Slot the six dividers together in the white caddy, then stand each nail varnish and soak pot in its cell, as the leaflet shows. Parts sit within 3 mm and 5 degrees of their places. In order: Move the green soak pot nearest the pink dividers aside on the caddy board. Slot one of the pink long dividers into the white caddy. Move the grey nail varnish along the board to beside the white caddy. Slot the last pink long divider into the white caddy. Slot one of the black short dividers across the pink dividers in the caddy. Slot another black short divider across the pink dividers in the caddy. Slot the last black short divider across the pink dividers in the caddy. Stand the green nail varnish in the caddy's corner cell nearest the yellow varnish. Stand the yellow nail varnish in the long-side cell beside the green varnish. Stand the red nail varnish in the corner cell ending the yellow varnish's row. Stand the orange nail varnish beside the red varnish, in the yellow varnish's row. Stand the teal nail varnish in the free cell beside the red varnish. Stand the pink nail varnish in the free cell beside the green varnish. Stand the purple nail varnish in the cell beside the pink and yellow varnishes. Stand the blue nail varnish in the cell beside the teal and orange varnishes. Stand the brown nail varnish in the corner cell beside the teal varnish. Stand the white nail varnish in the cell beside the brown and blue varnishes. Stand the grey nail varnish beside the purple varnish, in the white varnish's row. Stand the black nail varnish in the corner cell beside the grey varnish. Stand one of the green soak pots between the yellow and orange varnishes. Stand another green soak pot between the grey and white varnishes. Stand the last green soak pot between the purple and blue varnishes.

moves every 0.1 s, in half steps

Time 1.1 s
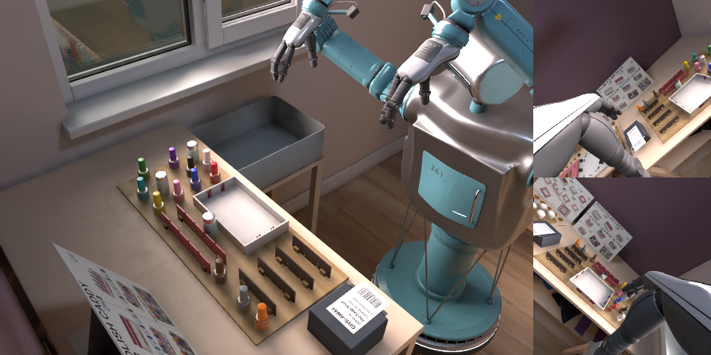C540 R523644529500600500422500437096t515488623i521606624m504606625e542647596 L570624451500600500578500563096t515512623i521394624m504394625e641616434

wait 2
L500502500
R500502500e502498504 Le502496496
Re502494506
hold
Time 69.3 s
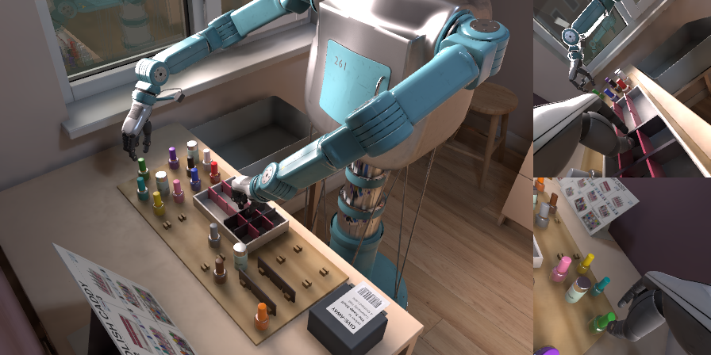C540 R417703520497600496452495412017t515524625i515569626m507543574e476647597 L490713477491599510571514431005t515467625i516439626m507456566e552617429

L504456490500490500500
L511472471500476500500m500499504
L518490455500460498500i500500499m500500502
L525500439500446498500m499500502
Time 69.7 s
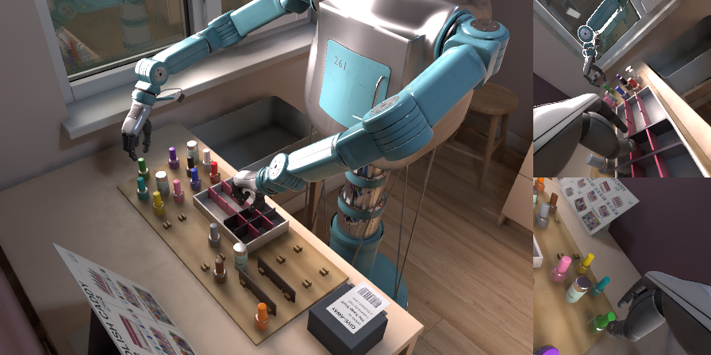C540 R417703520497600496452495412017t515524625i515569626m507543574e476647597 L492707472490599508582513445008t515469625i515438626m507456572e560616421

L529502429500436498500e598566448
L531502423500432498500m500500502e592560462
L529500425500432498500
L529500425498432498500m500500501
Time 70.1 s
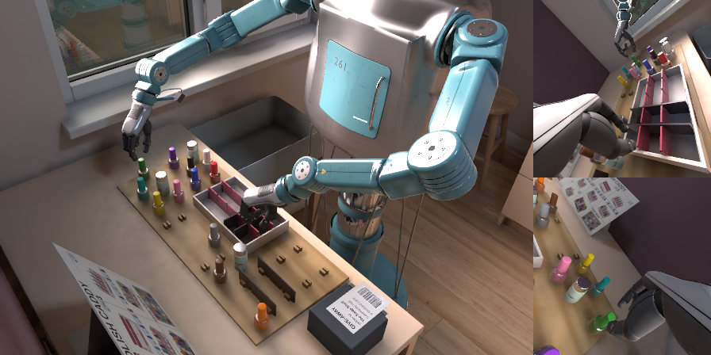C540 R417703520497600496452495412017t515524625i515569626m507543574e476648597 L497707458489599504598512483008t515470625i516438625m506456574e579629412

L529500425498434498500
L529500425500434498500
L529502425500434498500e526516499
L529502427498434496500e514512501
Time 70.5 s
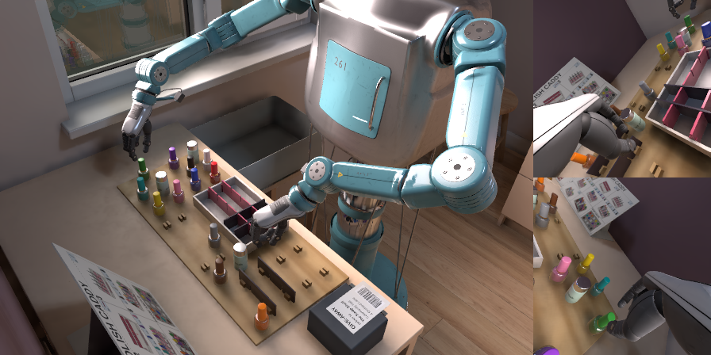C540 R417703520497600496452495412017t515524625i515569626m507543574e476648597 L504707440490599498592510537008t515470625i515438625m506456574e588634411

L525500431498436496500e508512504
L521504443498448498500e504510504
L516508459498464498500
L507518478500480498500
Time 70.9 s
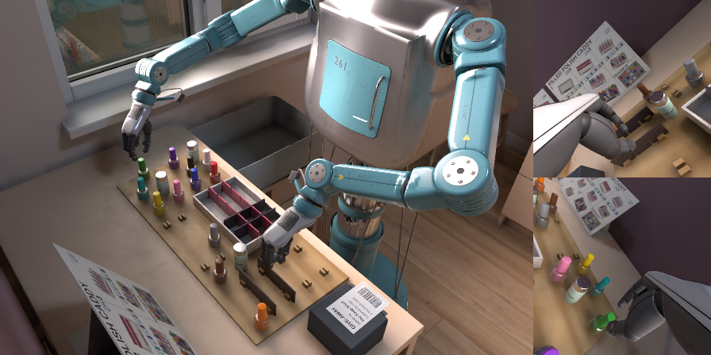C540 R417703520497600496452495412017t515524625i515569626m507543574e476647597 L509708427493600494572509568008t515470625i515438625m506456574e590637412

L502528494500492500500
L500522500
hold
hold
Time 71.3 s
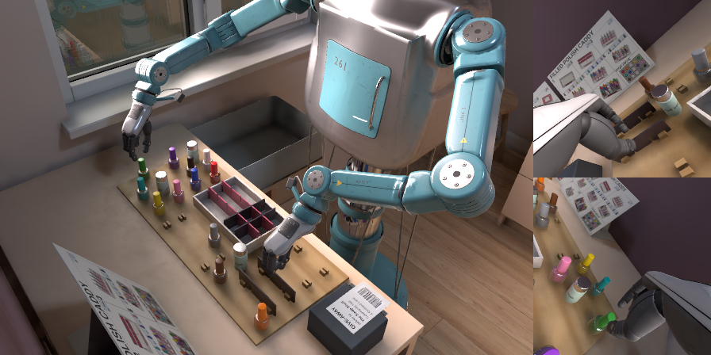C540 R417703520497600496452495412017t515524625i515569626m507543574e476647597 L509712426493600494570509571008t515470625i515438625m506456574e589639413

L500500502
hold
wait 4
L500520500t500493499i500503500
L500538500
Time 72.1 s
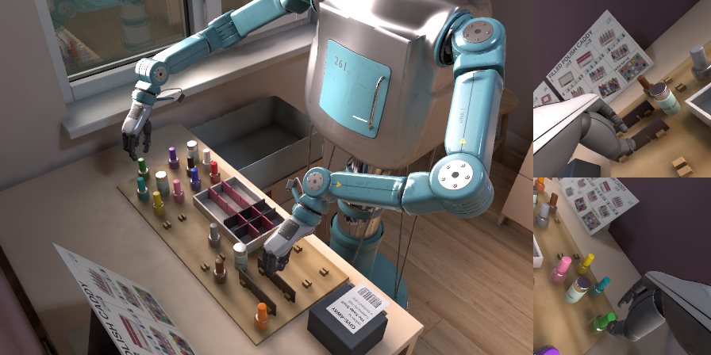C540 R417703520497600496452495412017t515524625i515569626m507543574e476647597 L509713426493600494570509571007t515469625i515438625m506456574e589640413

L502538502i500504500
L500524500t500496500i501504500
L500514500t500497500i501504500
Lt499497500i500504500
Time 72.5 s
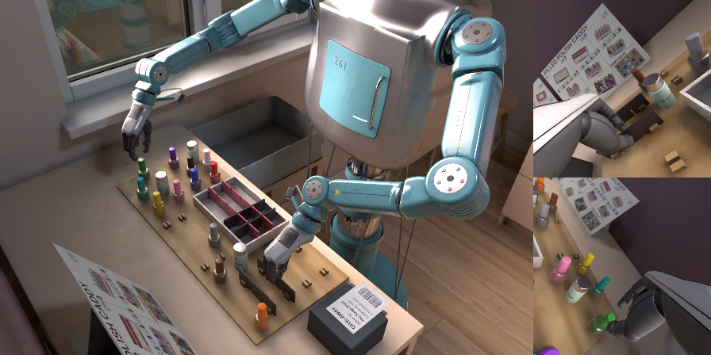C540 R417703520497600496452495412017t515524625i515569626m507543574e476647597 L509719426494600494570509571000t516462624i516443625m506456574e589643415

Lt500496500i500504500
L500496500t500496500i500504500
L500488500t500499500i500501500
L500478500t501496498i501505498m500500499e500484492
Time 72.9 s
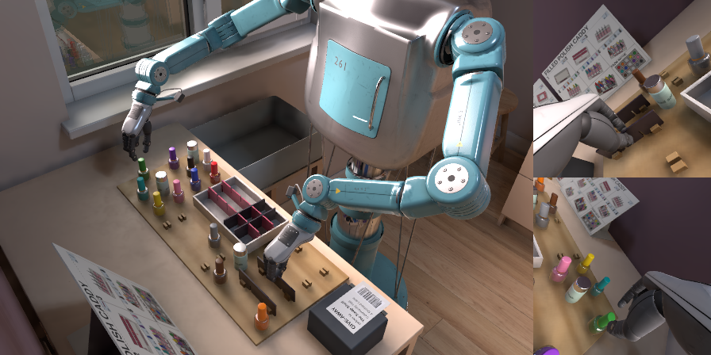C540 R417703520497600496452495412017t515524625i515569626m507543574e476647597 L509718427493600494570509571000t515460625i516445626m506456574e589642415

L500468500t501493497i502508497m500500497
L500466500i501507497
L500478498t500492498i501507498m500500497
Lm500500497
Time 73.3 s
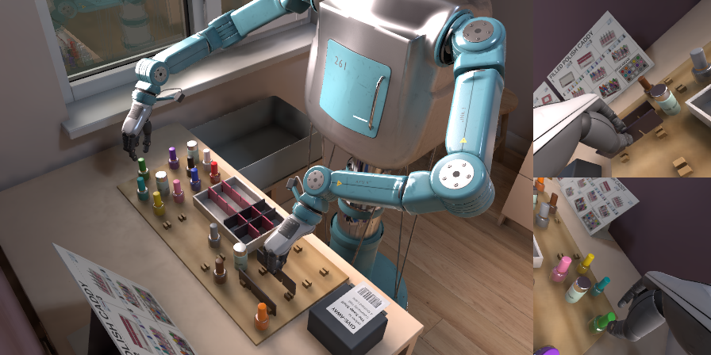C540 R417703520497600496452495412017t515524625i515569626m507543574e476647597 L509712426493600494570509571000t515460624i516446625m506456571e589639413

L500498500m500500497
Lm500500497
L500496502500502500500
L495482512500510500500t501493497i501508497m500500497
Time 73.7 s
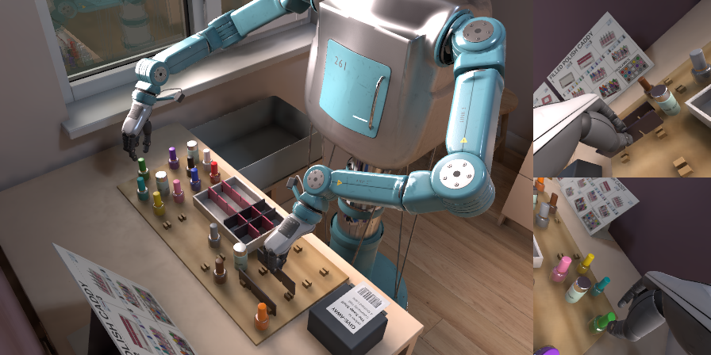C540 R417703520497600496452495412017t515524625i515569626m507543574e476647597 L509712427493600494570509570000t515459624i516446626m506456568e589639413

L487462529500522500500
L474440553500542500500m500500497
L465430576500558500500e481454485
L462450588500566502500i501506498m500499498e472460491
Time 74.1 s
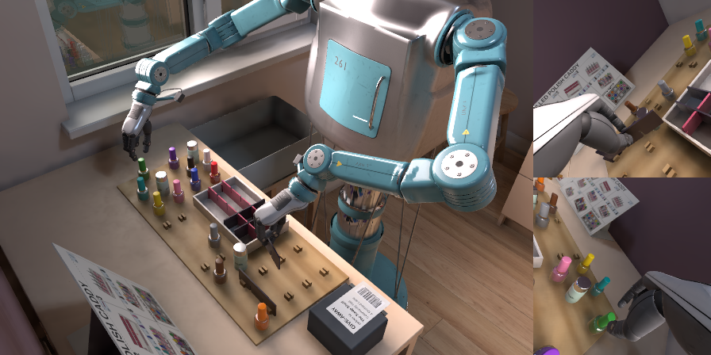C540 R417703520497600496452495412017t515524625i515569626m507543574e476647597 L503699439491600496590510543000t515460624i516447625m506456564e587633410

L460478592500570502500e464472502
L460494592500572502500e458480508
L458498590500572502500e447476514
L458502590500570500500e435468519
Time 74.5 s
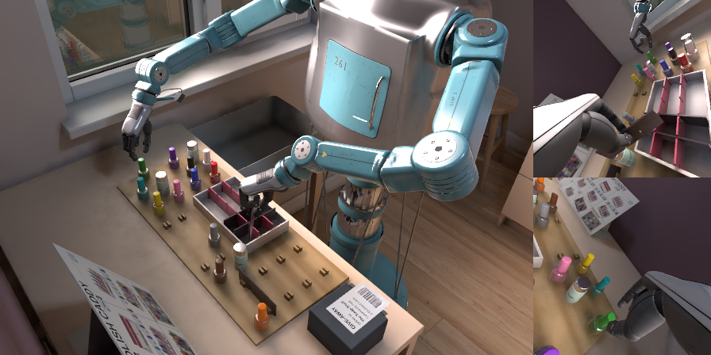C540 R417703520497600496452495412017t515524625i515569626m507543574e476647597 L495698459490599501599510492000t515460624i516446625m506455564e578627412

L458500592500570500500e421456530
L460500592500572500500e408440542
L460498590502570502500
L466500580502562502500
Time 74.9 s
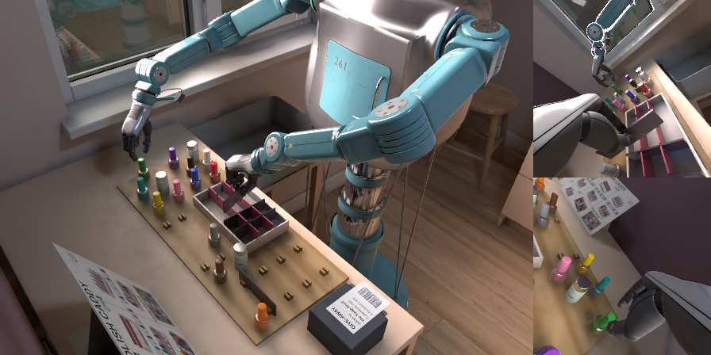C540 R417703520497600496452495412017t515524625i515569626m507543574e476648597 L488698476491599505586511450000t515460624i516446625m506455564e559615421

L469500565500548502500
L478506537500530502500
L491516516500514500500
L500532504
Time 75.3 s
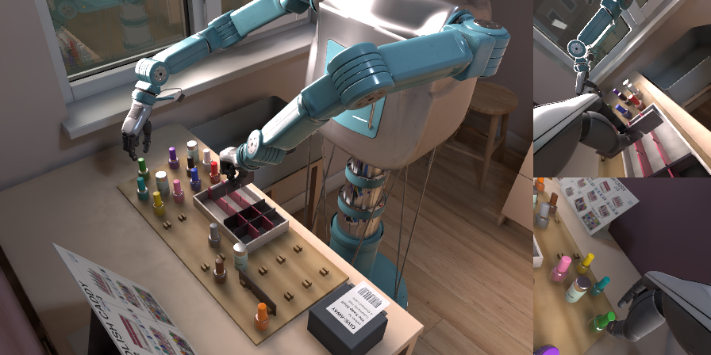C540 R417703520497600496452495412017t515524625i515569626m507543574e476647597 L483701486491599507570511430000t515460624i516446625m506455564e543601440

L502542502e500540500
L502532502e502536496
L500512500500500500500e502516496
L500502500e502502498
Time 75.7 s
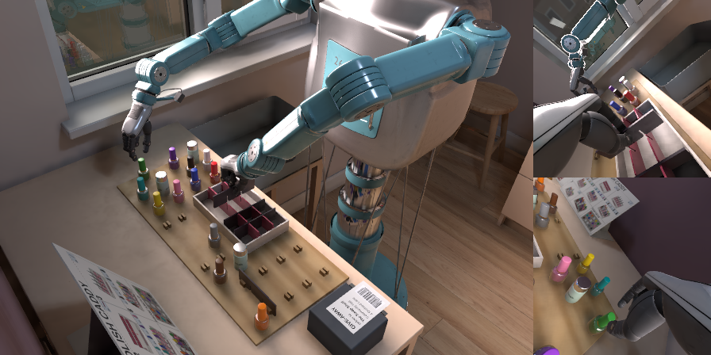C540 R417703520497600496452495412017t515524625i515569626m507543574e476647597 L483706486492599507570511430000t515460624i516446625m506455564e543607440

Le502500498
hold
hold
hold
L500500500502500500500
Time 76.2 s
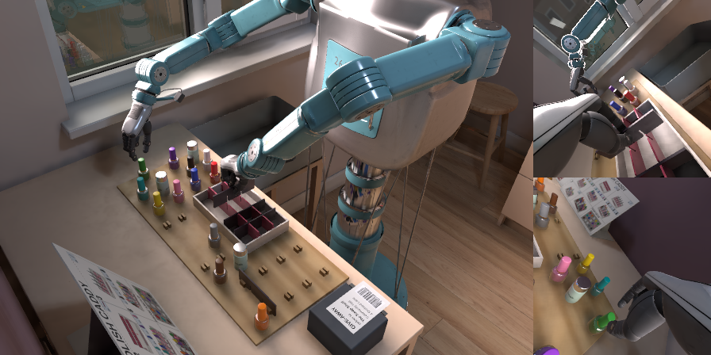C540 R417703520497600496452495412017t515524625i515569626m507543574e476647597 L483706486492599507570511430000t515460624i516446625m506455564e543607440

L500504500
L500508500502502498500
L500510500e498510504
L498510500500500500500e504514496
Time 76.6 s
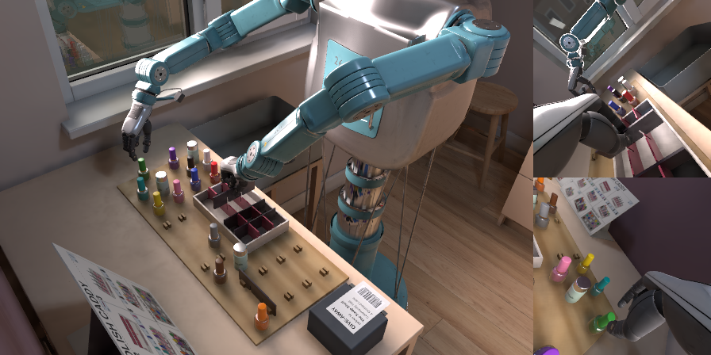C540 R417703520497600496452495412017t515524625i515569626m507543574e476647597 L483707486492599509570511429000t515460624i516446625m506455564e543608441

L500512498
L502512500
L500512500
L500512502
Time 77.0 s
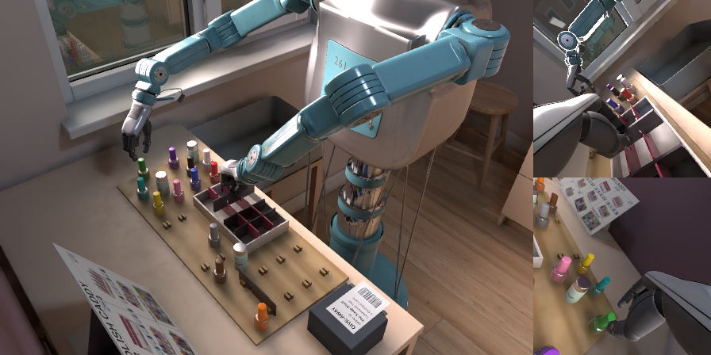C540 R417703520497600496452495412017t515524625i515569626m507543574e476647597 L483710486492599509570512430000t515460624i516446625m506455564e543611440

L500512500
L500512500
L500512500
L500512500
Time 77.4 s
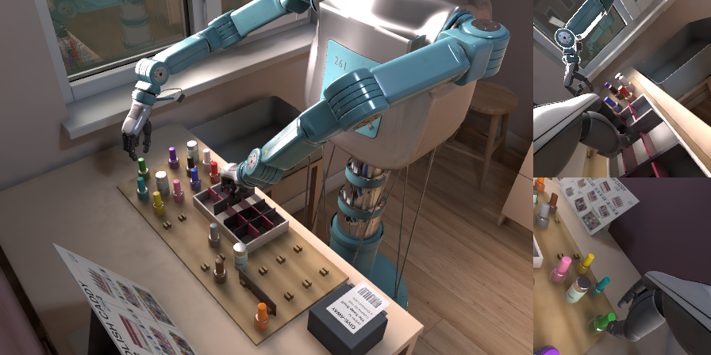C540 R417703520497600496452495412017t515524625i515569626m507543574e476647597 L483712486492599509570512430000t515460624i516446625m506455564e543613441

L500512500
L502512500
L502514502
L500512500
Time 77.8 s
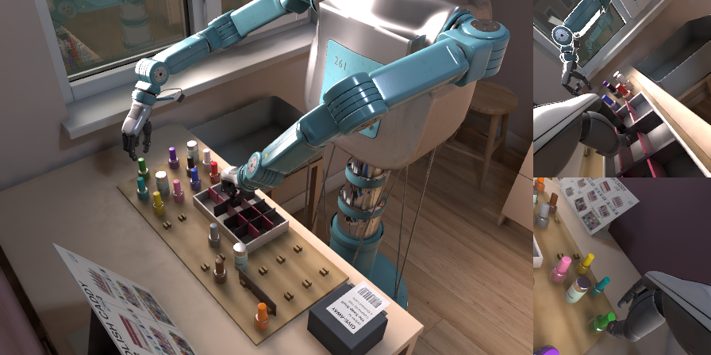C540 R417703520497600496452495412017t515524625i515569626m507543574e476647597 L483715486492599509570512430000t515460624i516446625m506455564e543615442

L500512502e504516498
L500510502
L500510500
L500512500
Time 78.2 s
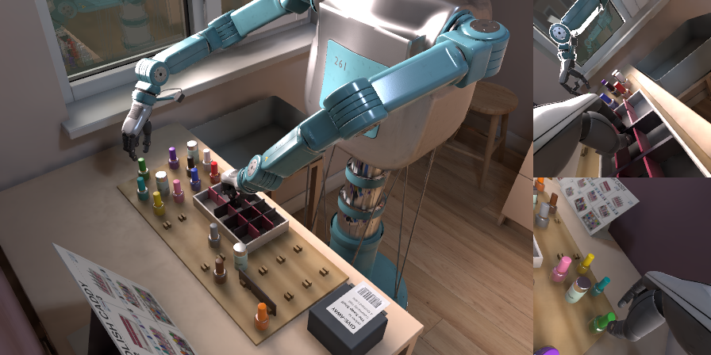C540 R417703520497600496452495412017t515524625i515569626m507543574e476647597 L483717486492599509570512430000t515460624i516446625m506455564e543618442

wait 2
Lt502493498m500500499
Lt501497499i501503499
L500498500t500501500i500499500m500500501
Lm500500501
Lt500501500i500498500e506504492
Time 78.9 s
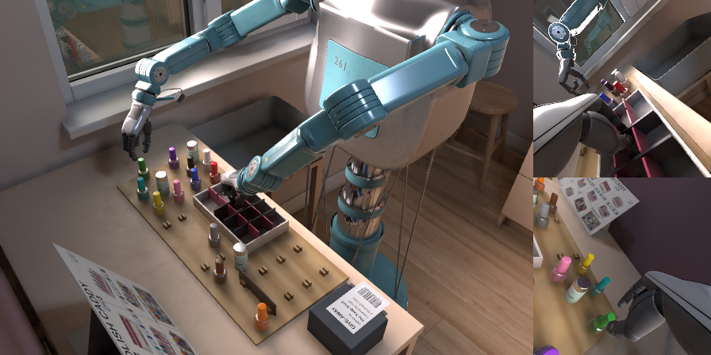C540 R417703520497600496452495412017t515524625i515569626m507543574e476647597 L483718486492599509570512430000t515461624i516445626m506455564e543619442

Lt500502500i499498500
L500496500t500503500i499496500
L500480500t500507500i499493500m500502503
L500462500m500501504
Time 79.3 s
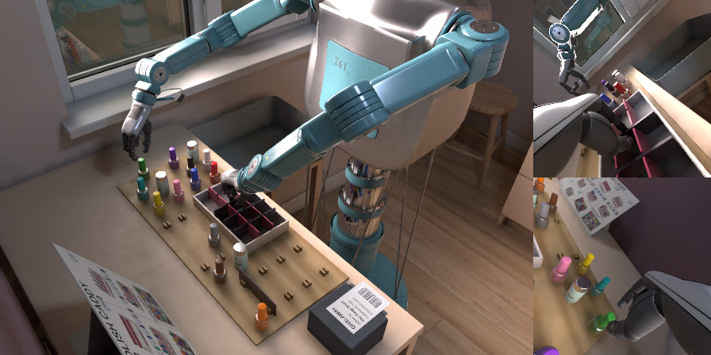C540 R417703520497600496452495412017t515524625i515569626m507543574e476648597 L483716486492599509570512430001t515464624i516441625m506455565e544618440

L502442496500496500500m500503505
L503434486500490500500m500502504
L508452462500474500500m500501504
L515480437500458498500
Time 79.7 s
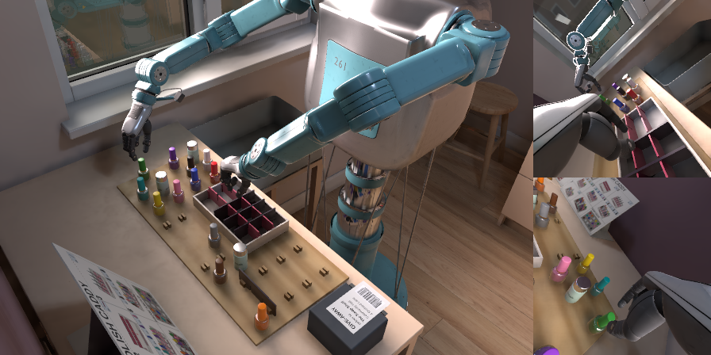C540 R417703520497600496452495412017t515524625i515569626m507543574e476648597 L484705484491599508574512434006t515468624i515437626m506458570e548610433

L522496417502446498500
L524500405500438498500m500499502e599564423
L523500397500432498500e592560444
L523500397500430500500e578548460
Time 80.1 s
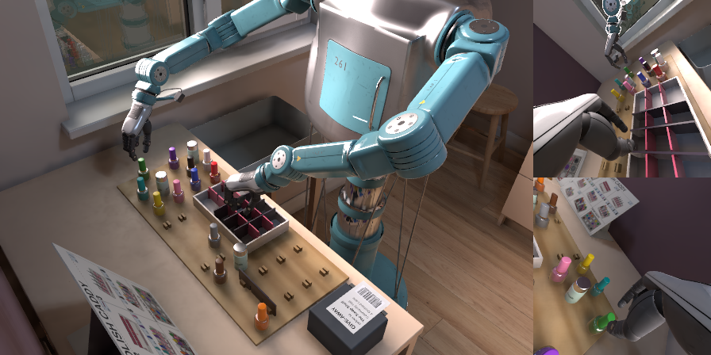C540 R417703520497600496452495412017t515524625i515569626m507543574e476647597 L489704463490599504596510475007t515469624i515437626m506457573e566622417

L523502399500432500500m500499501
L521502399498432498500
L521502399498432498500
L524502401498432498500
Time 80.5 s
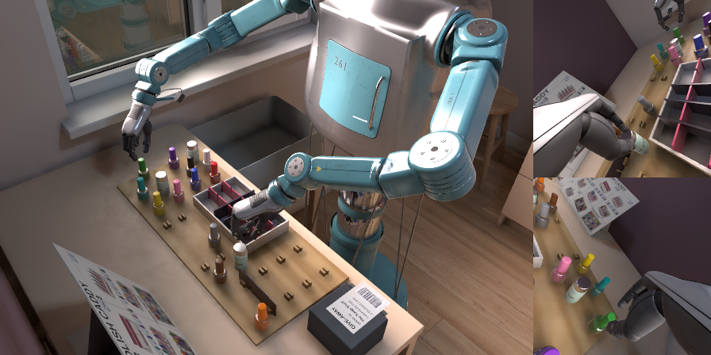C540 R417703520497600496452495412017t515524625i515569626m507543574e476647597 L493704441491600499596510524007t515469624i515437626m506456574e578628412

L524500401500434498500e520510495
L522502405500436498500e510504498
L517514423498448500500e502508502
L512526447498464500500
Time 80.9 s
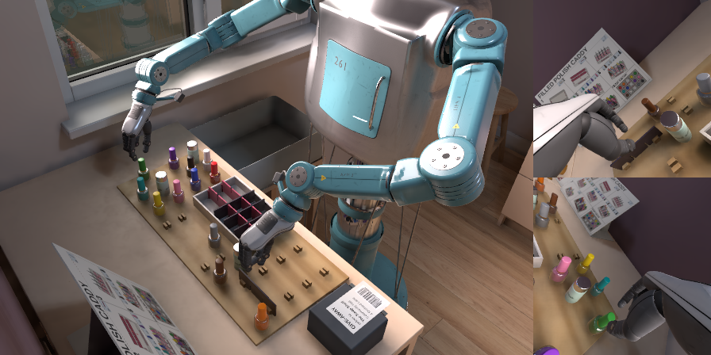C540 R417703520497600496452495412017t515524625i515569626m507543574e476647597 L498705422493600495576509564007t515469624i515437626m506456574e582630412

L505534472498480500500
L502538490
L500528500
hold
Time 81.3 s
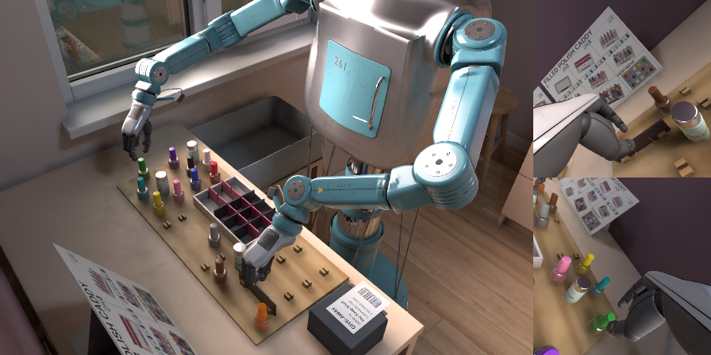C540 R417703520497600496452495412017t515524625i515569626m507543574e476647597 L499712418494600494570509571007t515469624i515437626m506456574e581635414

hold
hold
L500520500t500496500i500505500
L500538500502500498500
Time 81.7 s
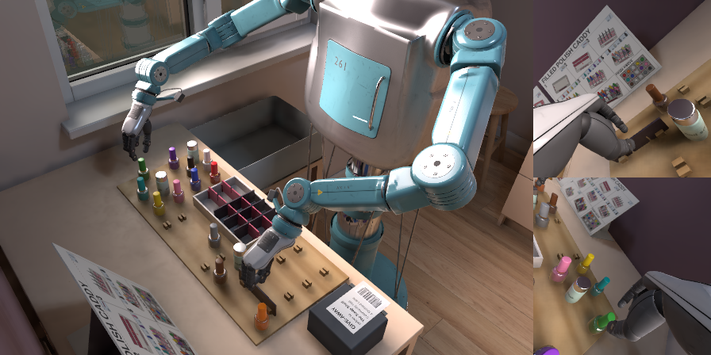C540 R417703520497600496452495412017t515524625i515569626m507543574e476647597 L498715418494600494570509571005t515467624i515439626m506456574e581635414

L502538500t500496500i500506500
L500522498500500500500t500496500i501506500
L500512500t500496500i501506500
Lt500496500i501506499
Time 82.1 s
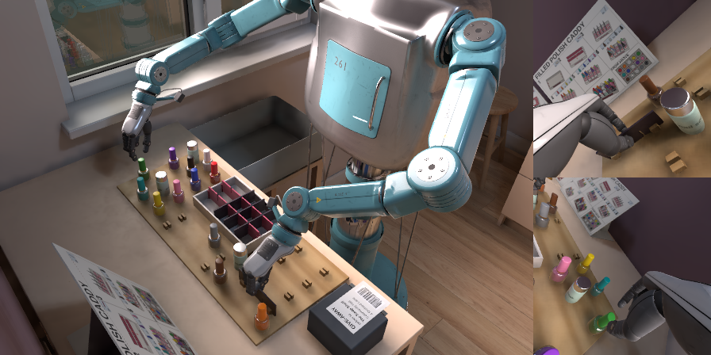C540 R417703520497600496452495412017t515524625i515569626m507543574e476647597 L499719418494600494570508571000t515462624i516446626m506456574e580639416

Lt500496500
L500498500t500499499
L500488500t501495498i501506498m500500499
L500478498t501493497i501509497m500500497
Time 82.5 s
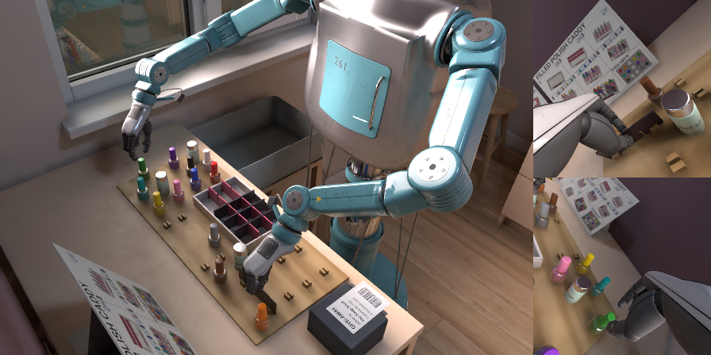C540 R417703520497600496452495412017t515524625i515569626m507543574e476647597 L498718418494600494570508571000t515462624i517447625m506456573e580638416

L500468500e503478488
L502466500m500500497e503476488
L500476500m500500497
Lm500500497
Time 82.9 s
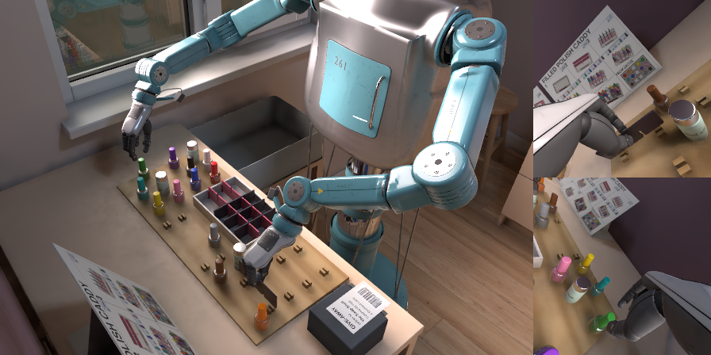C540 R417703520497600496452495412017t515524625i515569626m507543574e476647597 L499712418494600494570508571000t515462624i517448625m506456569e581634414

Li501507498m500500497
hold
Lm500500497
hold
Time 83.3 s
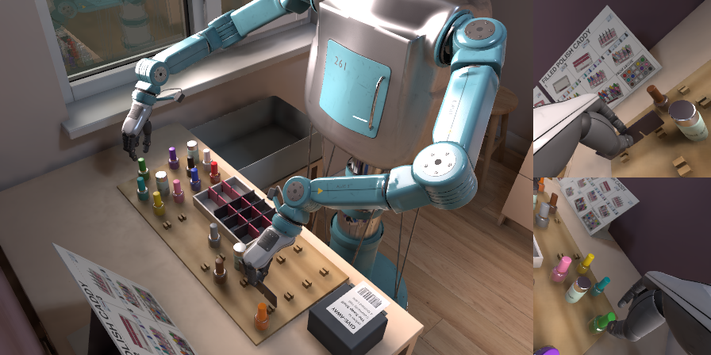C540 R417703520497600496452495412017t515524625i515569626m507543574e476647597 L499712418494600494570508571000t515462624i517448626m506456566e581634414

L500488500i501507497m500500497
L500468500
L498446504500504500500
L497432514500508500500m500499498
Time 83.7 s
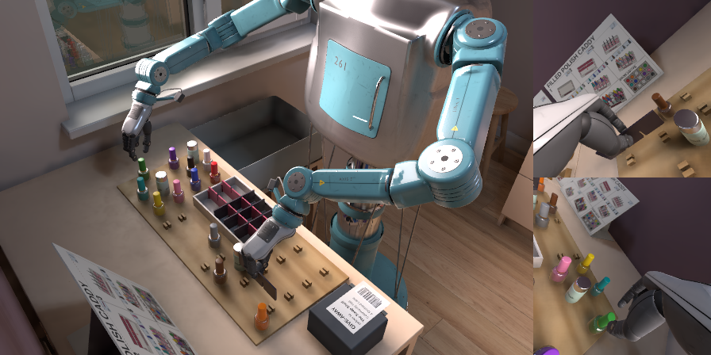C540 R417703520497600496452495412017t515524625i515569626m507543574e476647597 L498704419494600494572509569000t515462624i517448625m507456564e582632412

L488440539500522500500e497466488
L479468571500542500500e486476497
L470490599500558500500e476488505
L465498616500568500500e466492512
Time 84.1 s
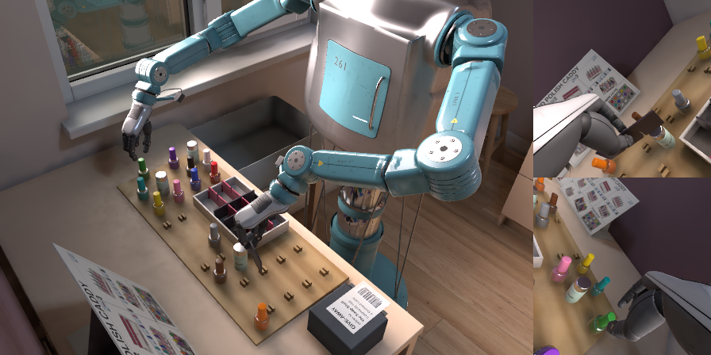C540 R417703520497600496452495412017t515524625i515569626m507543574e476648597 L493698435492600496590509543000t515462624i517448625m507455562e580627411

L464500624500572500500e457490518
L464500626500574500500e451488522
L464500624500574500500e441482529
L463500622500574502500e430472537
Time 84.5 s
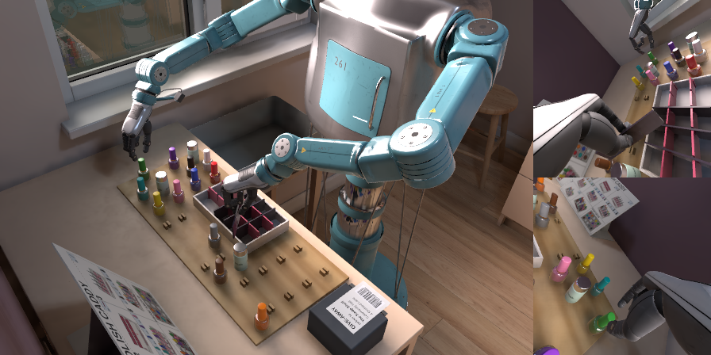C540 R417703520497600496452495412017t515524625i515569626m507543574e476647597 L487698458491600499600509497000t515462624i517448625m507455562e569624416

L463500622500572502500e418458550
L464500624500572500500e409450568
L469498606500564500500e419452572
L475498577500546500500e437462565
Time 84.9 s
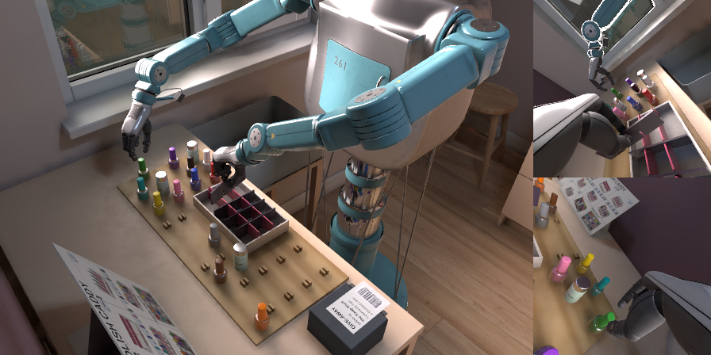C540 R417703520497600496452495412017t515524625i515569626m507543574e476647597 L480698483492600504585509448000t515462624i517448625m507455562e551615429

L482500555500532500500e454472554
L486500547500528502500e474496537
L488506535502522502500e493524518
L495518522502514500500e504546506
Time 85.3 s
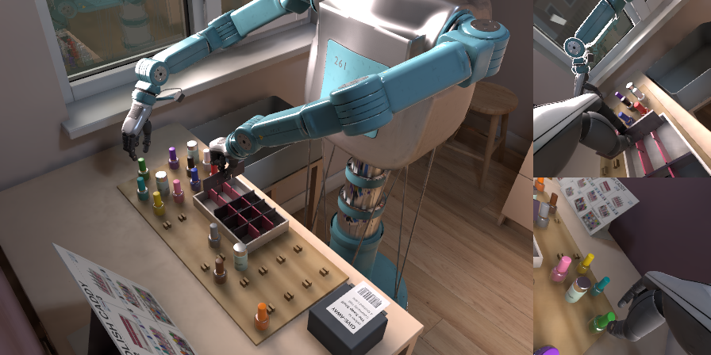C540 R417703520497600496452495412017t515524625i515569626m507543574e476647597 L476699494492599506572510431000t515462624i517448625m507455562e545614438

L498530510e506554504
L500542502e508550506
L500532500e504534506
L500514500
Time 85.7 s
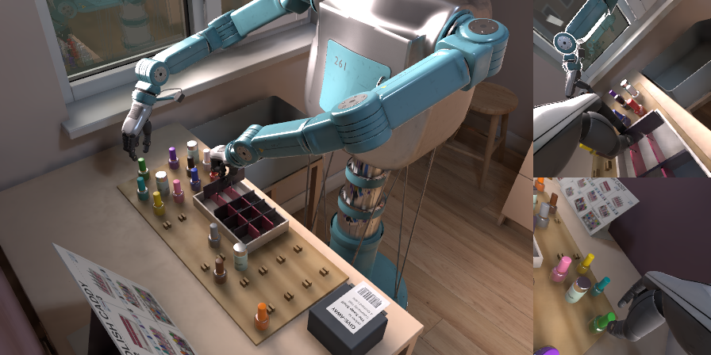C540 R417703520497600496452495412017t515524625i515569626m507543574e476647597 L476706495492600506571510430000t515462624i517448625m507455562e546623439

hold
hold
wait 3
L500502500502502500500
L500504498504502502500
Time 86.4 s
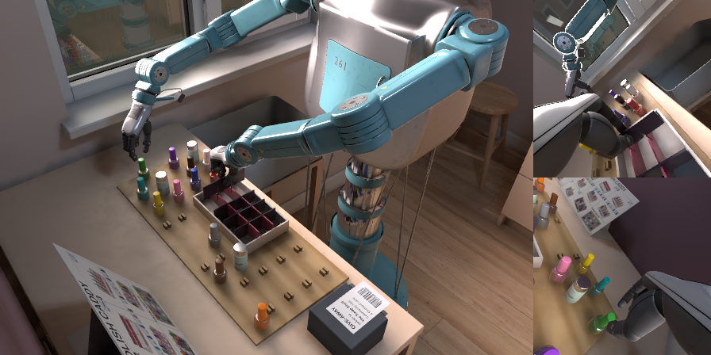C540 R417703520497600496452495412017t515524625i515569626m507543574e476647597 L476706495492599506570510430000t515462624i517448625m507455562e547624439

L502510498
L500510498502500500500
L500512500
L500512500
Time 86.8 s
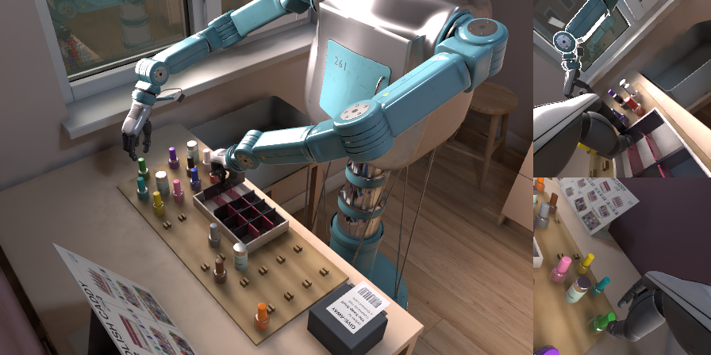C540 R417703520497600496452495412017t515524625i515569626m507543574e476647597 L476708495492599508570512430000t515462624i517448625m507455562e548628438

L500512500
L500512500
L500512500
L500512500
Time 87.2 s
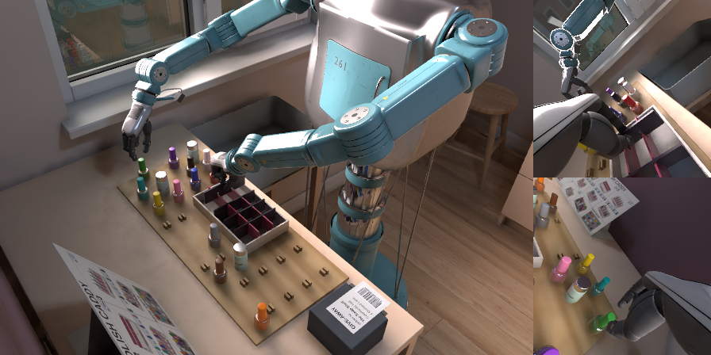C540 R417703520497600496452495412017t515524625i515569626m507543574e476647597 L476710495492599508570512430000t515462624i517448625m507455562e549630439

L502512500
L500512500
L500512500
L500512502
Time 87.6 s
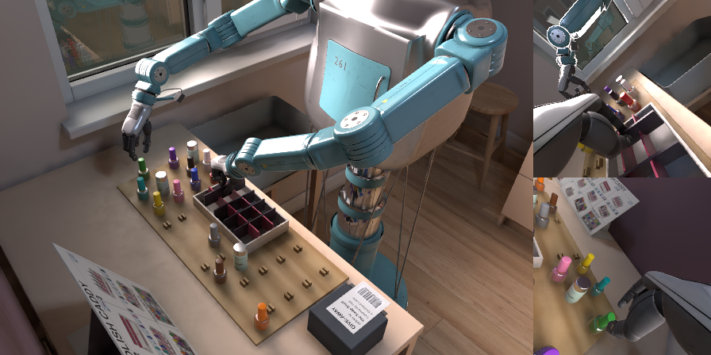C540 R417703520497600496452495412017t515524625i515569626m507543574e476647597 L476713495492599508570512430000t515462624i517448625m507455562e549633440

L500512500
L500512500
L500512500
L500512500
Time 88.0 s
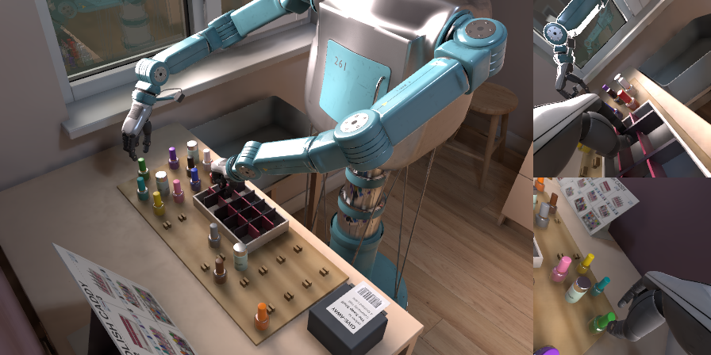C540 R417703520497600496452495412017t515524625i515569626m507543574e476647597 L476715495492599508570512430000t515461624i517448625m507455562e550635441

L500512500
L500510500
L500508500
hold
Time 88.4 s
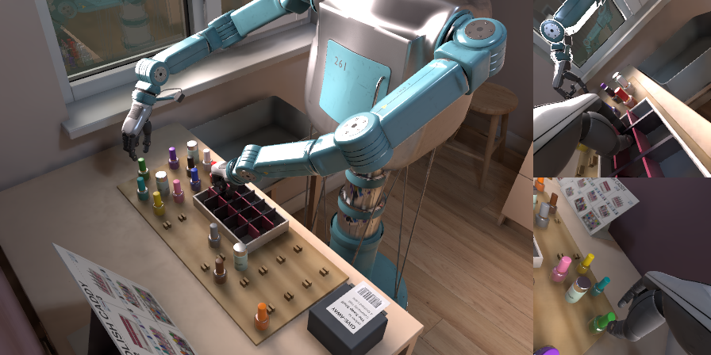C540 R417703520497600496452495412017t515524625i515569626m507543574e476647597 L476718495492599508570512430000t515461624i517448625m507455562e550638442

hold
hold
R498518500t501507500i501492500 Lt501496499i501503499
R498536500 L500498500t500499500i500501500
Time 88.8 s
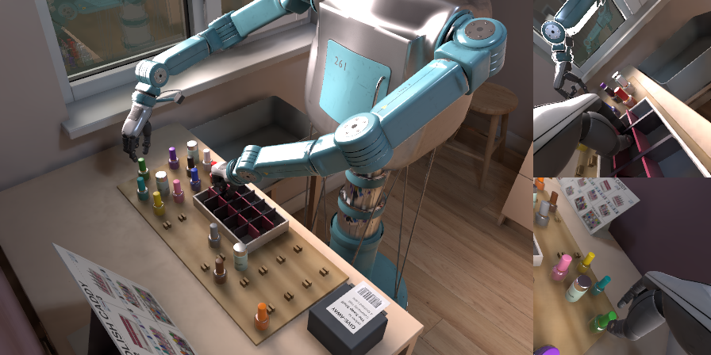C540 R417705520497600496452495412012t515527625i515565626m507543574e476648596 L476718495492599508570512430000t515462624i517447625m507455562e550638442

R500536500i500492499 Lt500501500i500499500
R500524502502498500500t500506499i501492499 L500498500t500502500i500499500
R500512500t499503500i500498500 Lt500503500i500498500
R500506500500500500500t500504499i501495499 L500496500t500503500i499497500
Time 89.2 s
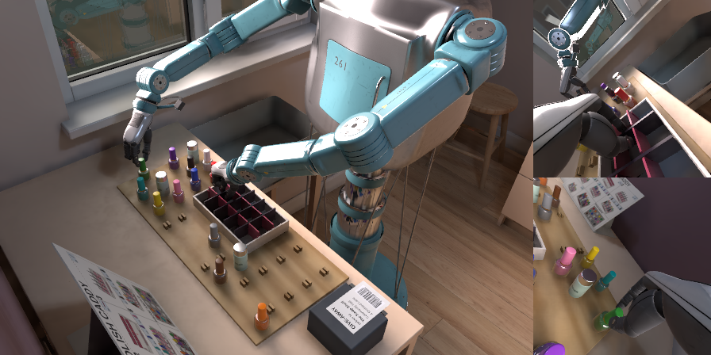C540 R417709520497600496453496412006t515531625i516561626m507543574e476650594 L476718495492599508570512430000t515464624i517446626m507455562e550637442

Rt500508498i501491497m500500497 L500480500t500509500i498489500m500501504
R500498502t501508497 L500460500t501511500i499486500e491458482
R500480500t501510497i502490497m500500497 L502438494500498500500m500501508e489434472
R506456496m500500497 L507428482500494500500m500500504
